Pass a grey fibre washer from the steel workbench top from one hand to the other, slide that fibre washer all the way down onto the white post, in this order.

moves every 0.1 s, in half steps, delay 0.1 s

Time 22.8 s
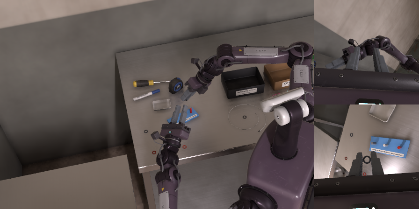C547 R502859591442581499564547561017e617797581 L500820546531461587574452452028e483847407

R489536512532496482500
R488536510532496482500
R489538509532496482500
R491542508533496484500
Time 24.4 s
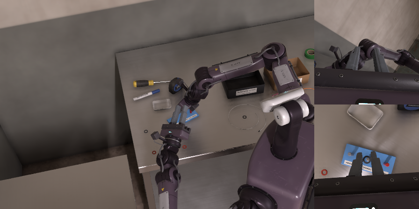C547 R497882596463587532565500576017e593797582 L500820546531461587574452452028e483847407

R501498497490500488500
R503498498492500491500
hold
R501496497
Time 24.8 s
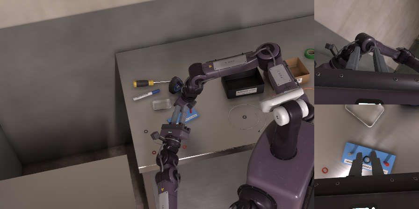C547 R497882597472593524565500576017e588796581 L500820546531461587574452452028e483847407

hold
hold
R502502499
R503506501
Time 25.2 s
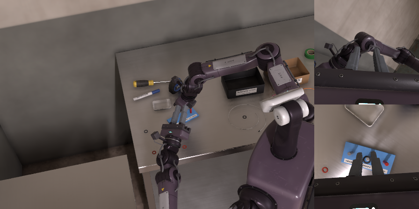C547 R497882597472593524565500576017e588796581 L500820546531461587574452452028e483847407

R504508500
R503508498
R502510496
R501512497
